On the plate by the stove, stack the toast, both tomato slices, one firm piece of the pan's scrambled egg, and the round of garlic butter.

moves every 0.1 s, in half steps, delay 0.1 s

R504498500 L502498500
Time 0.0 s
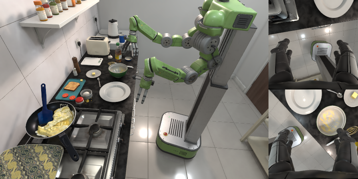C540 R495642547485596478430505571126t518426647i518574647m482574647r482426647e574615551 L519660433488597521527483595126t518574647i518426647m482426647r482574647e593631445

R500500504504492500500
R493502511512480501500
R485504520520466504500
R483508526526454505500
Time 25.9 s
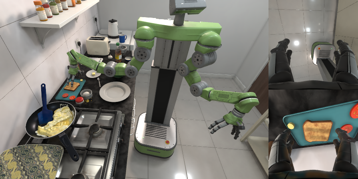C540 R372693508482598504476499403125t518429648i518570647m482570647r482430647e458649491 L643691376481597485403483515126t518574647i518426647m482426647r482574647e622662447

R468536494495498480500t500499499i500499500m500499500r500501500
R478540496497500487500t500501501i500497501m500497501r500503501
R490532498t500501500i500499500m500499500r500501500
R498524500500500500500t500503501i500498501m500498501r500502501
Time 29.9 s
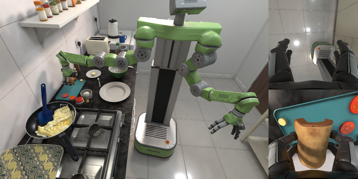C540 R365697506499600500477500403053t518464643i518533642m482533642r482467642e442631493 L643691376481597485403483515126t518574647i518426647m482426647r482574647e622662447

Ri500503500m500504500r500496500
Rt500498500i500503500
Rr500497500
Rm500501500
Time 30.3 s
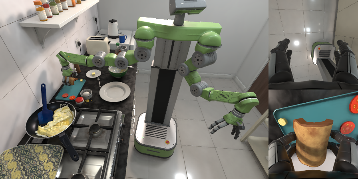C540 R365697506499600500477500403060t518461643i518537642m482538642r482463642e442631493 L643691376481597485403483515126t518574647i518426647m482426647r482574647e622662447

R502492500m500501500e498486500 L502494500
R502476500e498472500 L502480500
R502458500e498458501 L502462500e500464500
R504450501e500448500 L502452500e500452500
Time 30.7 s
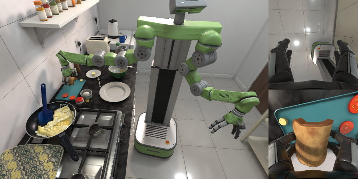C540 R365695506499600500477500403062t518460643i518539642m482539642r482461642e442628493 L643689376481597485403483515126t518574647i518426647m482426647r482574647e622660447

R504444501e500446500 L502446500e500446502
R504444501e500450500 L501446502e500446502
R502452500e498452500 L502452500e500452500
R502466500i500501500e498462501 L504468501e500466500
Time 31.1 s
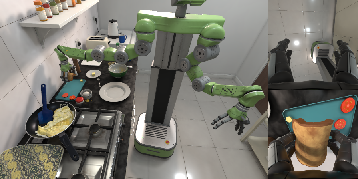C540 R365684506499600500477500403062t518460643i518539642m482539642r482461642e442617493 L643677376481597485403483515126t518574647i518426647m482426647r482574647e622649447

R504482501e500480500 L502486500
R504494501e500496500 L502496500
hold
hold
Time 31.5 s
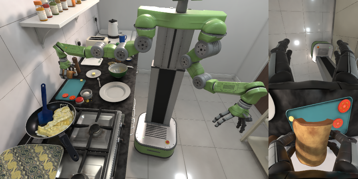C540 R365680507499600500477500403063t518460643i518539642m482539642r482461642e442613493 L643673376481597485403483515126t518574647i518426647m482426647r482574647e622645447

hold
R519498499502496507500
R536498495505490512500
R556500490506484516500e583594482
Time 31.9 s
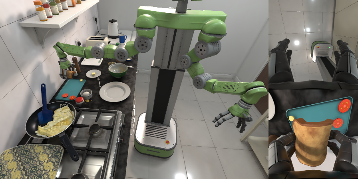C540 R366680506497600501478500402063t518460643i518539642m482539642r482461642e444616493 L643673376481597485403483515126t518574647i518426647m482426647r482574647e622644447

R563498487507482520500e589600482
R571502487509480521500
R582502486512476526500
R597506483513472530500
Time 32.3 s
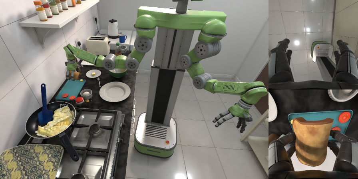C540 R378680504482598505490504401063t518460643i518539642m482539642r482461642e463636489 L643673376481597485403483515126t518574647i518426647m482426647r482574647e622645447

R606510482514470533500
R606510482513470530500
R606512482510470517500
R601514483508470500500
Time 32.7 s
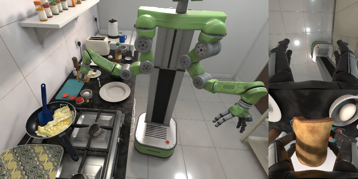C540 R399681500458590508510514401063t518460643i518540642m482539642r482461642e495653483 L643673376481597485403483515126t518574647i518426647m482426647r482574647e622645447

R599520484506468483500
R597522483504468470500
R595524483503470466500
R593526483503470466500
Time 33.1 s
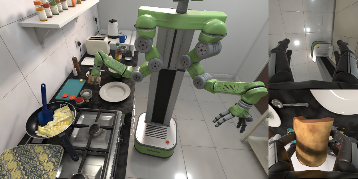C540 R420685496464593504533516407064t518460643i518540642m482539642r482461642e513655480 L643673376481597485403483515126t518574647i518426647m482426647r482574647e622645447

R589528483503472466500
R582526486504474470500
R563520489502480476500
R541514492500486484500
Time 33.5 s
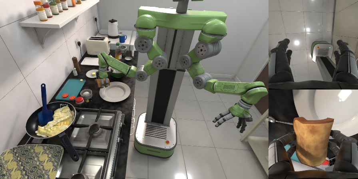C540 R439691493485599501554509416064t518460643i518540642m482539642r482461642e521651479 L643673376481597485403483515126t518574647i518426647m482426647r482574647e622645447

R519506497501494490500
hold
R500500500
hold
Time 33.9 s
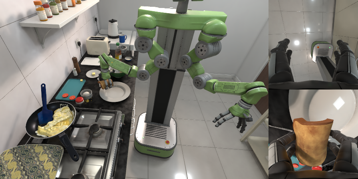C540 R445692491493600501559505420064t518460643i518540642m482539642r482461642e523649479 L643673376481597485403483515126t518574647i518426647m482426647r482574647e622645447

Re498518500
Re498518500
R508502500
R523508498500500498500
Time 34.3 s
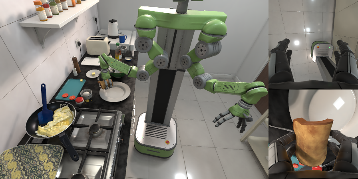C540 R445693491493600501559505419064t518460643i518540642m482539642r482461642e522651479 L643673376481597485403483515126t518574647i518426647m482426647r482574647e622645447

R541514494499500496500
R556520490500500494500
R565524490498500493500
R565526490498500491500
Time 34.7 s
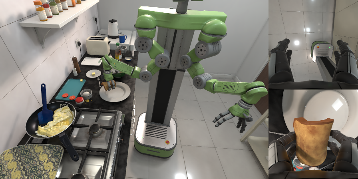C540 R453695490496600501559503419064t518460643i518540642m482539642r482461642e529651478 L643673376481597485403483515126t518574647i518426647m482426647r482574647e622645447

R552526491
R533528494
R517530496499500498500
R509530498
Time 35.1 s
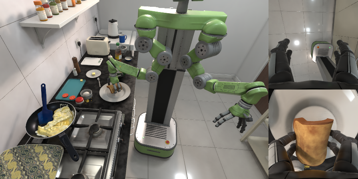C540 R464701488499600500559501419064t518460643i518540642m482539642r482461642e539652476 L643673376481597485403483515126t518574647i518426647m482426647r482574647e622645447

R504522501t500497501i500502501m500503501r500497501
Rt500486504i500514504m500514504r500486504
Rt500475504i500524505m500527504r500476505
Rt500476503i500527503m500528503r500472503
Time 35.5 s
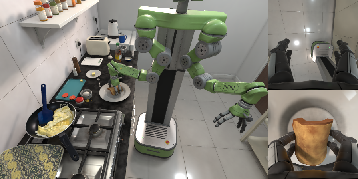C540 R465706487500600500559500419071t518456644i518543643m482543644r482457644e540653476 L643673376481597485403483515126t518574647i518426647m482426647r482574647e622645447

Rt500484501i500519501
Rt500491500
hold
hold
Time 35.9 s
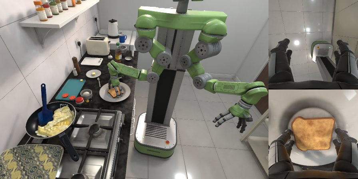C540 R465705487500600500559500419124t519431647i518570647m482571647r482430647e540653476 L643673376481597485403483515126t518574647i518426647m482426647r482574647e622645447

hold
hold
Rt500501500
hold
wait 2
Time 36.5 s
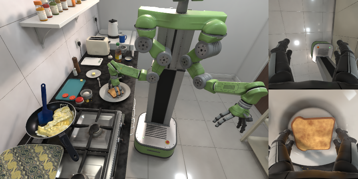C540 R465706487500600499559500419126t519429647i518571647m482571647r482430647e540653476 L643673376481597485403483515126t518574647i518426647m482426647r482574647e622645447

hold
R500502500
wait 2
R494484499505488505500
R488464497508476510500i500499500r500501500
R479446495511466515500r500499500
R469442492512460518500t500502500i500498500m500498500r500503500
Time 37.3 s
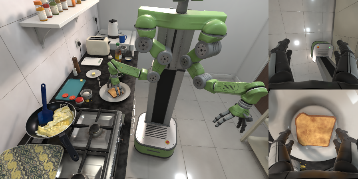C540 R463701487495600503568506427125t519429647i518570647m482571647r482430647e541652476 L643673376481597485403483515126t518574647i518426647m482426647r482574647e622645447

R461448490512458518500i500497501m500496501r500504501
R457458491513462516500t500506502i500491503m500491503r500511503
R453462490511464515500t500503500i500496500m500497500r500503500
R449464489511464515500t500503499i500498499m500498499r500502499
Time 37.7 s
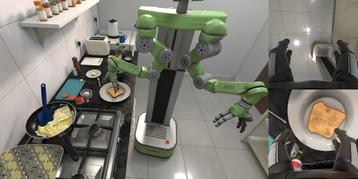C540 R455690485481598509585521451116t519433648i518565648m482566648r482436648e541651479 L643673376481597485403483515126t518574647i518426647m482426647r482574647e622645447

R449466489511464515500i500501498r500500498
R449466489510462517500t500502499i500499499m500499499r500502499
R449466489510462517500t500504500i500497500m500497500r500504500
R449468491510464517500t500505500i500496500m500496500r500505500
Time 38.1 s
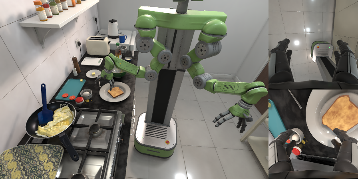C540 R443682482467594509592534478112t519436647i518563647m482564647r482438647e536651480 L643673376481597485403483515126t518574647i518426647m482426647r482574647e622645447

R451472492510464517500t500504500i500496500m500496500r500505500
R451476492510464517500t500506500i500496500m500494500r500504500
R449480491511464515500t500502500i500496500m500496500r500505500
R449484491511464515500t500504500i500494500m500494500r500505500
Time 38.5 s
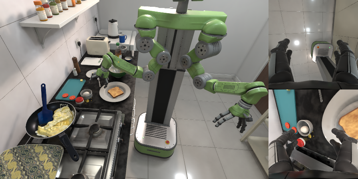C540 R432677480455589506589545506101t518442647i518559647m482559647r482443647e531652480 L643673376481597485403483515126t518574647i518426647m482426647r482574647e622645447

R449486491510464517500t500507500i500496500r500505500
R449492491511464515500t500509500i500494500m500494500r500505500
R447496491515462508500t500508500r500505500
R447500491519458499500t500507500i500494500m500494500r500505500
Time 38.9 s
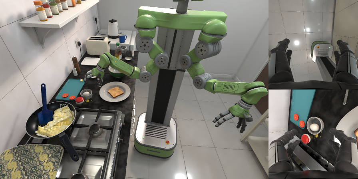C540 R421674477446584500579551533087t518450647i518553647m482553647r482449647e526654479 L643673376480597485403483515126t518574647i518426647m482426647r482574647e622645447

R445504490520458495500r500505500
R445508490520458495500t500501500i500494500m500494500r500505500
R445512488520458495500t500504497r500505499
R447516489520458493500t500502499i500493497m500494497r500505496
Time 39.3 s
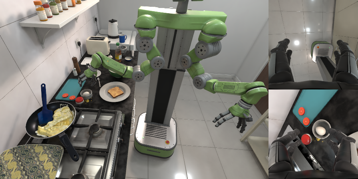C540 R409676475450586496565541564077t518455647i518547647m482547647r482454647e512652479 L643673376480597485403483515126t518574647i518426647m482426647r482574647e622645447

R445520490522460493500t500506493i500495497r500506494
R445524490522460495500t500505493i500495494m500495494r500505493
R445526488520458495500i500496493m500495493r500504493
R445526488520458495500t500504494i500496493m500495493r500504493
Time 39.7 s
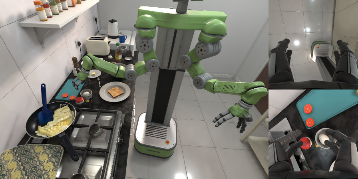C540 R397681472456590495544526586063t518462639i518540642m482540643r482462640e499650478 L643673376480597485403483515126t518574647i518426647m482426647r482574647e622644447

R445526490522458495500i500496493m500496493r500504493
R447526491522460495500i500495493m500496493r500504493
R455522491517464496500t500501499i500495494m500496494r500504496
R465518491513472497500t500501498i500496496m500496496r500502498
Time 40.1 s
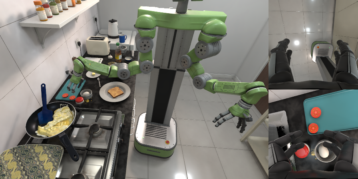C540 R385686470461592497516510598053t518465635i518534634m482534634r482467631e486646477 L643673376481597485403483515126t518574647i518426647m482426647r482574647e622644447

R483510496509484498500t500503497
Rt500504496
R501498502t500501501i500497499m500497499r500504499
Rt500499500i500500499m500499500r500501500
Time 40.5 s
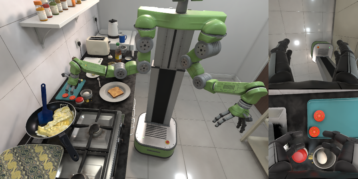C540 R381688469463593498506505600047t518468631i518531631m482531631r482469631e480644476 L643673376481597485403483515126t518574647i518426647m482426647r482574647e622645447

Rt500501500i500498499m500498499r500502499
Rt500502497i500501500m500501500r500498500
Rt500502498
R504498501
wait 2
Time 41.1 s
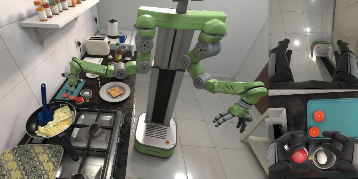C540 R381688469463593498506505600045t518469630i518530630m482531630r482469630e480644476 L643673376481597485403483515126t518574647i518426647m482426647r482574647e622645447

hold
R498512501501500490500
R491530502499500479500r500501500
R485548502500500467500
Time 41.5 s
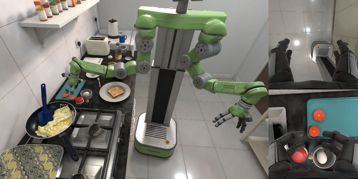C540 R381689469465594498506504600046t518469630i518531630m482531630r482469630e479644476 L643673376481597485403483515126t518574647i518426647m482426647r482574647e622645447

R483562502502500459500
R485560500502500461500
R489552501502500468500
R497538503501500482500
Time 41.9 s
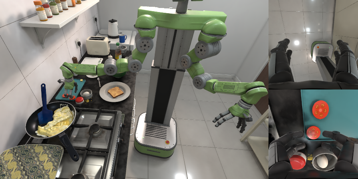C540 R378702469492600499507502600046t518469630i518531630m482531630r482470630e460635475 L643673376481597485403483515126t518574647i518426647m482426647r482574647e622644447

R503526505
R504518509
R502510515t500501500
R503506521i500499500m500499500
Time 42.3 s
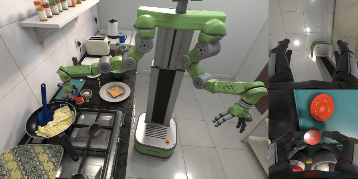C540 R378709470501600499508501600046t518469630i518531630m482531630r482470630e454632475 L643673376481597485403483515126t518574647i518426647m482426647r482574647e622644447

R504504526t500502500i500498500m500498500r500502500
R503502530t500502500i500497499m500497499
R505502530t500505499i500494498m500494498r500506498
R502504525i500494498m500494498r500506498
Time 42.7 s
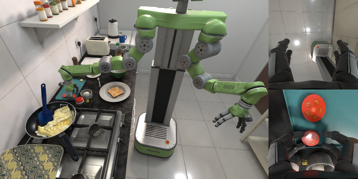C540 R378710475500600499508501600042t518471630i518529630m482529630r482471630e454633477 L643673376481597485403483515126t518574647i518426647m482426647r482574647e622645447

R499508518t500504500i500495499m500495499r500506499
Rm500497500
Rt500502501i500498500m500498500
R501504502t500502501i500497500m500497500r500503501
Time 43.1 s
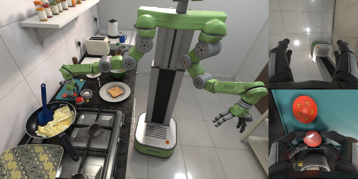C540 R378711478500600499508501600032t518476628i518524628m482523629r482477628e454633479 L643673376481597485403483515126t518574647i518426647m482426647r482574647e622645447

Rt500503501i500496500m500496500
Rr500504500
Rt500503500i500495499m500496499r500504500
Rt500504500i500495499m500496499
Rr500504500
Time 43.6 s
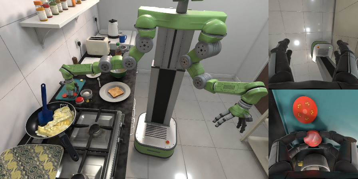C540 R378710478500600499507501600029t518478629i518523629m482521629r482479628e454633479 L643673376481597485403483515126t518574647i518426647m482426647r482574647e622645447

Ri500495499m500496499
R504504501r500504499
R504494501t500504500i500494499m500496499r500504499e504510499 Le500498500
R503482503
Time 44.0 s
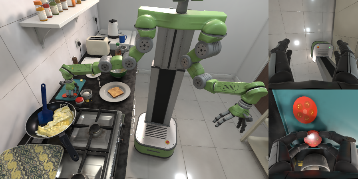C540 R378710478500600499508501600027t518479629i518522629m482520629r482479629e454633479 L643673376481597485403483515126t518574647i518426647m482426647r482574647e622645447

R506474501i500495499r500504500
R510470501i500498500m500499501r500502501
R521480499t500496501i500505502m500505502r500496502
R527492499i500505502m500505502r500495502
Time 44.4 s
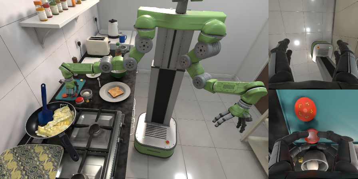C540 R379706479500600499508501600019t518482629i518517629m482517628r482483629e456634479 L642673376481597485403483515126t518574647i518426647m482426647r482574647e622644447

R521506499
R509510498
hold
hold
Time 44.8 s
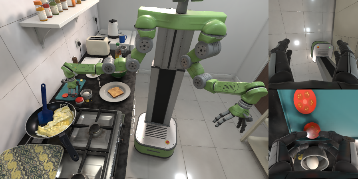C540 R383707478500600499507501600027t518478630i518521630m482522630r482479630e459636479 L643673376481597485403483515126t518574647i518426647m482426647r482574647e622644447

hold
Rt500498500i500502500m500502500r500498500
Rt500493500i500508500m500507500r500492500
Rt500488503i500512503m500512503r500488503
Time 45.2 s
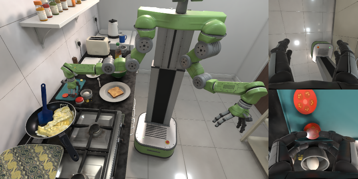C540 R383707478500600499507501600028t518478630i518522631m482522630r482478631e459636479 L643673376481597485403483515126t518574647i518426647m482426647r482574647e622644447

Ri500511503
Rt500494503m500507503
Rr500497501
hold
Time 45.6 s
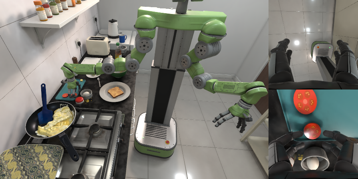C540 R383707478500600499507501600051t518466633i518533633m482533633r482467633e459636479 L643673376481597485403483515126t518574647i518426647m482426647r482574647e622644447

hold
hold
R493494502501500504500
R484492504502500507500
R481494503502500507500
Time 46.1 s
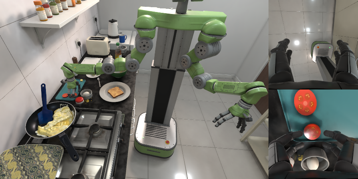C540 R381706478498600500507500600052t518466634i518534634m482534634r482466634e459636479 L643673376481597485403483515126t518574647i518426647m482426647r482574647e622644447

R481496503500500506500
R487496503
hold
R502498500500500502500
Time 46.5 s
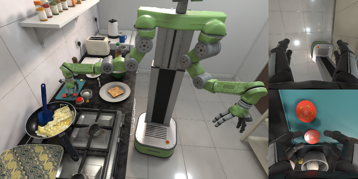C540 R377706479495600500507500600052t518466634i518534634m482534634r482466634e457635479 L643673376481597485403483515126t518574647i518426647m482426647r482574647e622644447

hold
hold
hold
hold
R502500499499500496500t500502498i500499500m500499500r500501500
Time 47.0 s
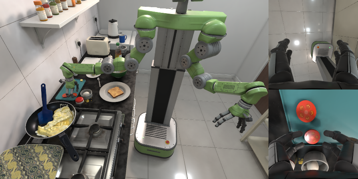C540 R378706479495600500507500600052t518466634i518534634m482534634r482466634e458636479 L643673376481597485403483515126t518574647i518426647m482426647r482574647e622644447

R505504497500500494500t500504498i500495499m500495499r500505499
R506510500500500494500t500502497i500498497m500498497r500502497
R506512501499500496500t500500501i500499500m500499500r500501500
R506512508t500501500i500497499m500497499r500503499
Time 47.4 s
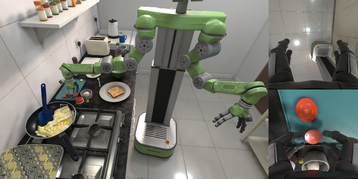C540 R378707478498600500507500600046t518469632i518531633m482531633r482469633e456634479 L643673376481597485403483515126t518574647i518426647m482426647r482574647e622644447

R503510513t500500499i500499499m500500499r500501499
R503506513t500499500i500500499m500501500r500500499
R501502511t500501500i500498499m500498499r500502499
R500506506t500503499m500498499
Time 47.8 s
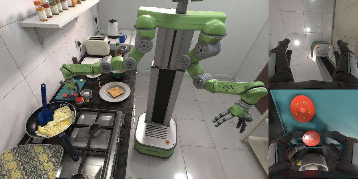C540 R379710480499600500507500600045t518469631i518530631m482530632r482470631e455635480 L643673376481597485403483515126t518574647i518426647m482426647r482574647e622644447

R499508504t500501499i500495498m500498499r500505498
R500506502t500503497i500492497m500495497r500508497
Rt500504498i500492498m500495498r500508498
Rt500501500i500502501m500500501r500498501
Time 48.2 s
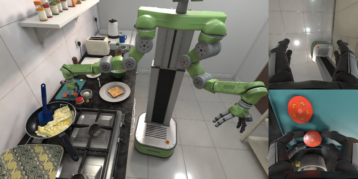C540 R378711481499600500507500600040t518470630i518526630m482528630r482474630e454634480 L643673376481597485403483515126t518574647i518426647m482426647r482574647e622644447

Ri500505502r500495502
Rt500504502i500498502m500497502r500501502
Rt500505501r500503501
Rt500502500i500499500m500500501r500500501
